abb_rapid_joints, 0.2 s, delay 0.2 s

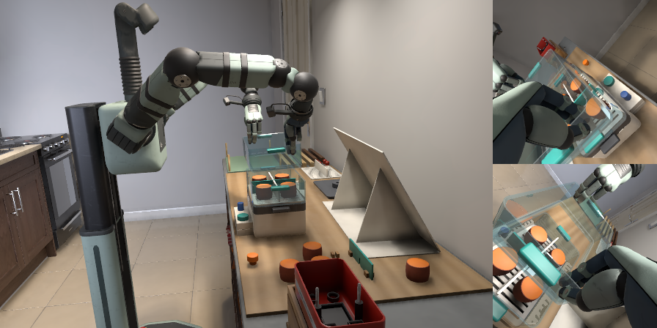R joints 139 38 26 73 26 -74 -119, 523 -289 252, 0 2 -100, -1 100 2, 0, tips 13 34 104, 20 44 106, 5 45 105, -8 36 47. L joints 127 14 72 95 36 -33 -76, 432 -82 254, 0 2 -100, -1 100 2, 0, tips 12 -34 103, 19 -45 106, 5 -45 105, -8 -36 47. Torso joints 754. Base. Camera 320 -1287 462, 7 97 -23, 99 -9 -6
T_ROB_R: MoveAbsJ [138.6,38.0,25.8,72.6,26.3,-74.3,-118.6], vmax, fine, tool0;
T_ROB_R: g_MoveTo 0.0;
T_ROB_R: Set_thumb [12.8,34.2,104.2];
T_ROB_R: Set_index [20.4,44.5,106.2];
T_ROB_R: Set_middle [5.0,45.0,105.0];
T_ROB_R: Set_ring [-8.3,35.5,47.3];
T_ROB_L: MoveAbsJ [126.7,14.2,72.5,94.9,36.1,-33.5,-76.1], vmax, fine, tool0;
T_ROB_L: g_MoveTo 0.0;
T_ROB_L: Set_thumb [12.3,-34.2,103.5];
T_ROB_L: Set_index [19.3,-44.6,105.5];
T_ROB_L: Set_middle [4.7,-44.9,105.1];
T_ROB_L: Set_ring [-8.2,-35.7,47.2];
Set_torso [754.1];
Set_base [0.0,0.0,0.0];

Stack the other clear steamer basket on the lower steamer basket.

T_ROB_R: MoveAbsJ [136.6,38.7,21.9,69.2,24.0,-76.3,-121.7], vmax, fine, tool0;
T_ROB_R: Set_thumb [13.8,50.5,97.3];
T_ROB_R: Set_index [17.9,35.8,102.3];
T_ROB_R: Set_middle [4.6,39.5,102.3];
T_ROB_R: Set_ring [-8.2,34.8,48.1];
T_ROB_L: MoveAbsJ [124.4,9.4,72.1,92.1,34.7,-31.0,-75.1], vmax, fine, tool0;
T_ROB_L: Set_thumb [14.7,-48.1,97.6];
T_ROB_L: Set_index [17.1,-33.5,100.6];
T_ROB_L: Set_middle [4.5,-36.1,100.5];
T_ROB_L: Set_ring [-8.2,-34.9,47.9];
Set_base [0.0,0.1,0.0];
